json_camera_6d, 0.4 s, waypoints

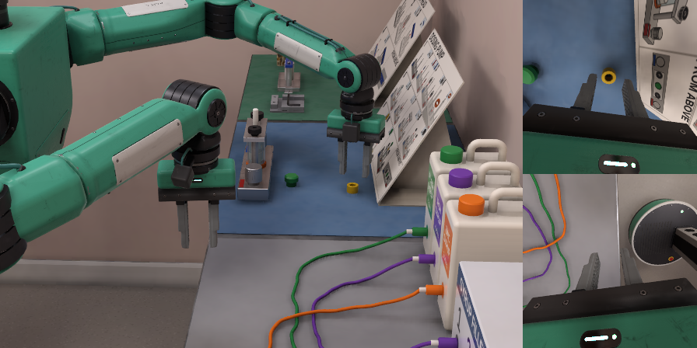R -93 96 1294, 1 91 41, -100 3 -4, 31. L 194 -10 1802, 1 92 39, 93 14 -35, 38. Base. Camera 760, 0 -92 -40
{"right": {"position": [-0.093, 0.096, 1.294], "rotation": [0.049, 0.409, -0.911, -0.999, 0.026, -0.042], "gripper": 0.031}, "left": {"position": [0.194, -0.010, 1.802], "rotation": [0.378, -0.367, 0.850, 0.926, 0.143, -0.350], "gripper": 0.038}, "base": [0.000, 0.000, 0.000]}

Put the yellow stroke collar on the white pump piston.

{"right": {"position": [-0.093, 0.096, 1.294], "rotation": [0.049, 0.409, -0.911, -0.999, 0.026, -0.042], "gripper": 0.031}, "left": {"position": [0.193, 0.024, 1.812], "rotation": [0.386, -0.369, 0.845, 0.922, 0.155, -0.353], "gripper": 0.038}, "base": [0.000, 0.000, 0.000]}
